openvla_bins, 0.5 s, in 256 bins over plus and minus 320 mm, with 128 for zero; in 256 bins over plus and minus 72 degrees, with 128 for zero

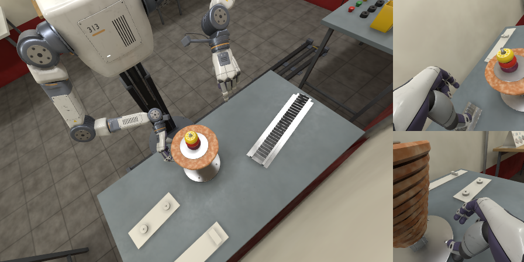R -102 118 901, 71 59 39, -41 79 -45, 42, tips 15 19 124, 24 76 126, 6 75 126, -10 40 66, -21 39 59. L 96 -141 639, 17 58 80, -19 -78 60, 39, tips 15 -10 124, 15 -83 125, 7 -44 74, -10 -41 66, -21 -39 60. Base. Camera 1634, -15 -46 -87

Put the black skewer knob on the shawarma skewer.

131 124 138 137 127 128 111 128 128 128 128 128 128 128 128 128 128 128 128 128 128 128 128 128 128 128 128 128 102 128 128 128 128 128 128 128 128 128 128 128 128 128 128 128 128 128 128
